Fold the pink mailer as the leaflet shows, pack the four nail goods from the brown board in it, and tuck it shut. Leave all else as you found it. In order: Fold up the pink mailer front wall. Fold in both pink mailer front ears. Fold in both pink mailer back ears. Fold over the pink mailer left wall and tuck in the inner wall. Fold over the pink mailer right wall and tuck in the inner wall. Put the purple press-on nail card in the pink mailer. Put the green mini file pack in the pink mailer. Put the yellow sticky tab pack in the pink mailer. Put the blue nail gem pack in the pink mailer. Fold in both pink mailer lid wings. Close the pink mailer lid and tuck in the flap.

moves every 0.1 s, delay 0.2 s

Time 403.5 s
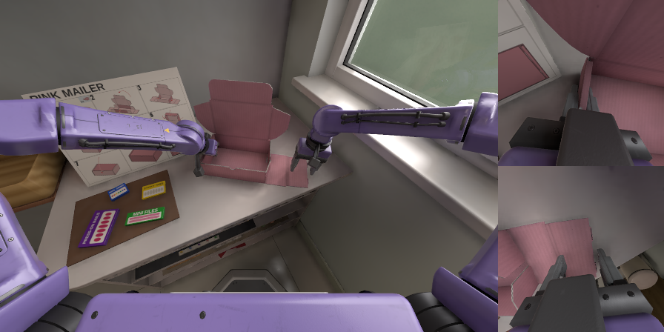C552 R548623342492600501598508483060e600533283 L463622363509583555599500483014e405533286 E500552

R493502502
R494501502500500500500
R496498502
R497493502
R496484502
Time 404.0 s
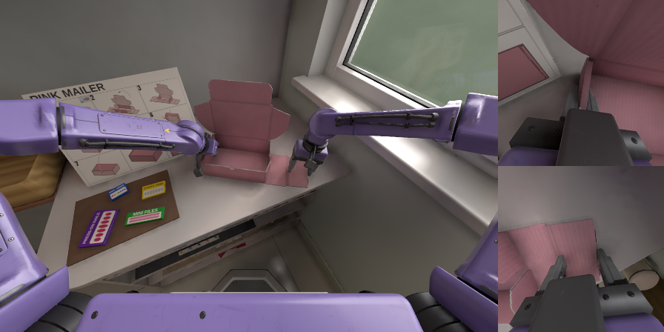C552 R546625342492600501598508483061e598534284 L463622363509583555599500483014e405533286 E500552

R494475502e500493494
R490471503e498492494 Le497507503
R486470504e495491495 L499510501
R483472504e492491497
R481475505e490492499
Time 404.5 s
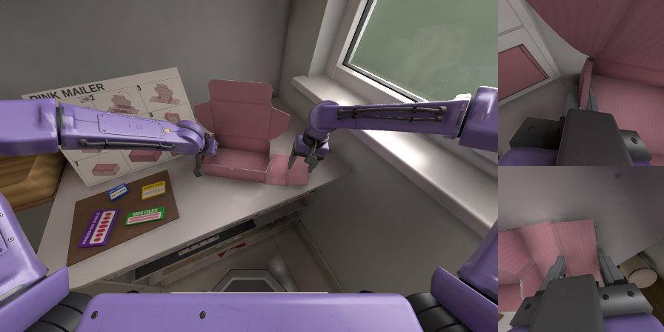C552 R545619342493600501598507483061e598532283 L463622363509583555599501483014e405533286 E500552

R482481505
R484486504
R489492503
hold
hold
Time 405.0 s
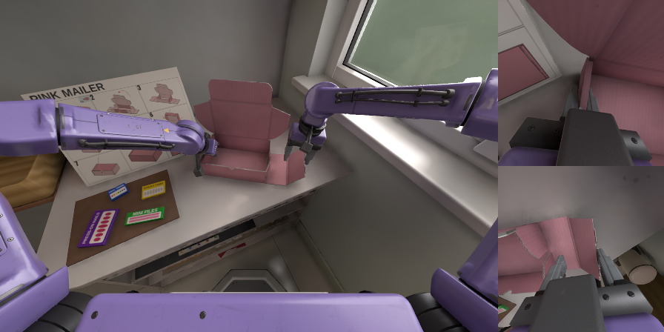C552 R539609343493600501598507483061e594528282 L463622363509583555599500484014e405533286 E500552

R497500502
hold
hold
R508510500
R518521498
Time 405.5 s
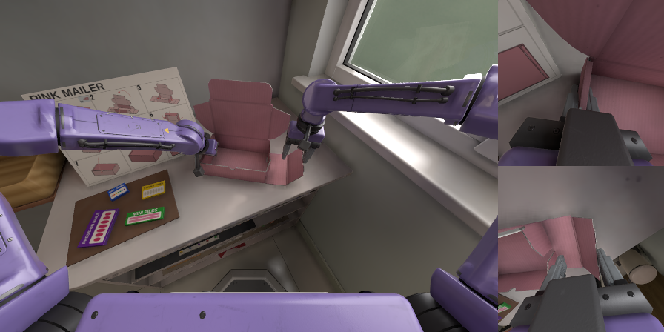C552 R538608344493600501598507483061e593528282 L463622363509583555599500483014e404533286 E500552

R526537497
R527546497e520518502
R519542498e514517505
R509531499e508513506
R500517500
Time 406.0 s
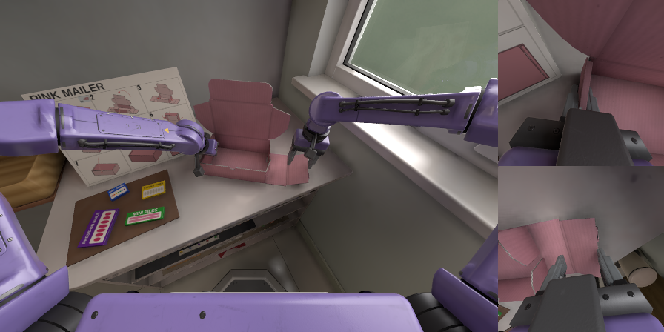C552 R546619342492600501598508483060e599532283 L463622363509583554599500483014e405533286 E500552

R494506501
R491491503
R489477503
R484461504
R477450505e486483494
